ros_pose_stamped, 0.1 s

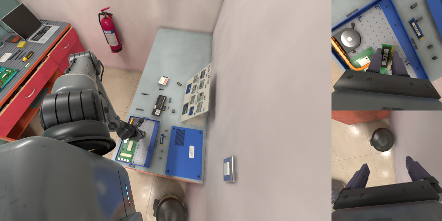R 114 -222 160, 12 4 -99, 87 -49 9, 94. L 122 371 77, 32 11 -94, 33 -94 0, 28. Base. Head 70 63. Camera 181 60 961, 15 43 -89, 94 -33 0
right_pose: {position: {x: 0.1143, y: -0.2225, z: 0.1602}, orientation: {x: 0.862, y: 0.503, z: 0.063, w: 0.016}}
right_gripper: {position: 0.0940}
left_pose: {position: {x: 0.1219, y: 0.3711, z: 0.0773}, orientation: {x: -0.972, y: -0.164, z: -0.168, w: 0.026}}
left_gripper: {position: 0.0284}
base: {forward: 0.0000, left: 0.0000, turn_left: 0.000}
head: {pan: 1.230, tilt: 1.096}

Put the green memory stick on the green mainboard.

right_pose: {position: {x: 0.1141, y: -0.2226, z: 0.1605}, orientation: {x: 0.862, y: 0.503, z: 0.063, w: 0.016}}
left_pose: {position: {x: 0.1006, y: 0.3659, z: 0.0775}, orientation: {x: -0.954, y: -0.243, z: -0.168, w: 0.044}}
left_gripper: {position: 0.0185}
base: {forward: -0.0001, left: 0.0001, turn_left: 0.000}
head: {pan: 1.228, tilt: 1.096}
